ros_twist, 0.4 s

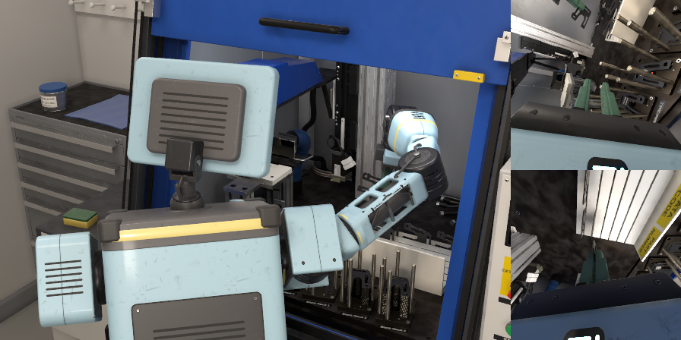R 526 -563 207, 18 13 -98, -94 31 -13, 2. L 390 -202 198, 65 -69 -33, -33 13 -93, 19. Base. Camera -1259 38 1083, 91 -12 -41, -14 -99 -2

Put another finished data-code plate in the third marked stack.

right_twist: {linear: {x: 0.053, y: 0.276, z: 0.049}, angular: {x: 0.30, y: -0.52, z: 0.93}}
right_gripper: {position: 0.001}
left_twist: {linear: {x: 0.068, y: 0.006, z: 0.138}, angular: {x: -0.06, y: 0.83, z: -0.28}}
left_gripper: {position: 0.019}
cmd_vel: {linear: {x: 0.000, y: 0.000}, angular: {z: 0.000}}
